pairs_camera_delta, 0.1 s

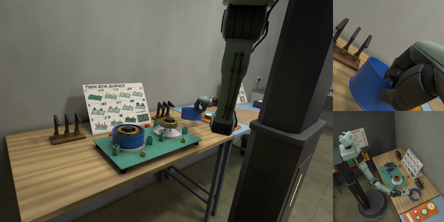R 221 4 1333, -32 70 64, -41 -71 57, 3, tips 21 49 147, 28 72 149, 5 69 147, -13 49 80. Base. Camera 503, 10 -95 -30

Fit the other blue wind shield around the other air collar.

position x=-22 y=-32 z=-28 rotation rx=+0.9 ry=+4.2 rz=+1.4 grip=-3 thumb thumb_x=+1 thumb_y=+10 thumb_z=-3 index index_x=+0 index_y=-6 index_z=-2 middle middle_x=+0 middle_y=-6 middle_z=-3 ring ring_x=+0 ring_y=+0 ring_z=+0 | base forward=+0 left=+0 turn_left=+0.0
